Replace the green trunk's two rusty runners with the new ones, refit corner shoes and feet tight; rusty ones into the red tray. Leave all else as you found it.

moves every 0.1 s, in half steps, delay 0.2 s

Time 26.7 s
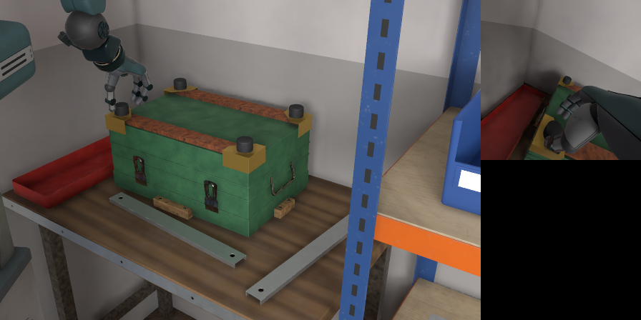C527 R436609526478596519568501573046t515515625i521576625m504577625e428472486

hold
Rt500501500i500495500m500496500
hold
Rt499500500i500495500m500496500
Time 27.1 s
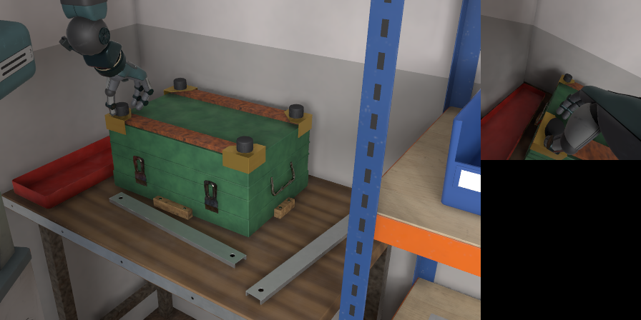C527 R436610526479596520569501573046t516516624i521576625m504577625e428473487

Ri500495500m500496500
Ri500495500m500496500
Rt500501500i500495500m500496500
Ri500495500m500496500
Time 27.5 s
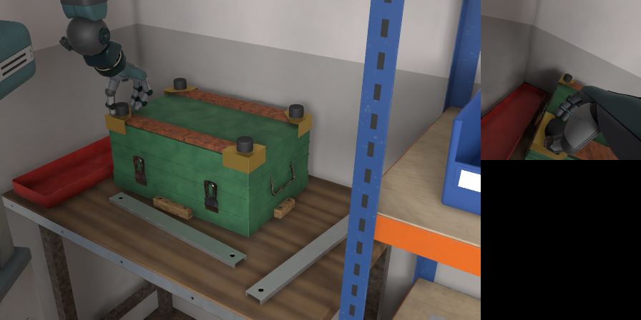C527 R436610526479596520569501573040t515515624i521569625m504571625e428473487

Ri500495500m500496500
Ri500495500m500496500
Ri500495500m500496500
Ri500495500m500496500
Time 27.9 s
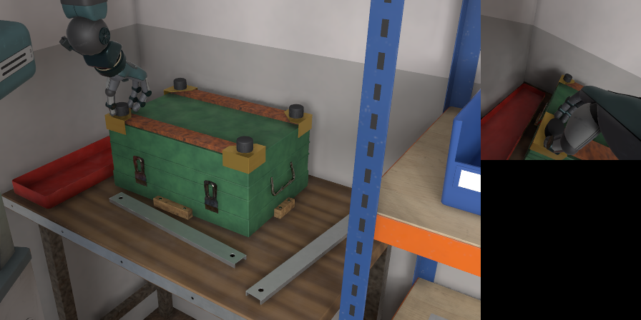C527 R436610526479596519569501573035t515515624i521563625m504566625e428473487

Ri500495500m500496500
Ri500495500m500496500
Rm500496500
Ri500500499m500495500
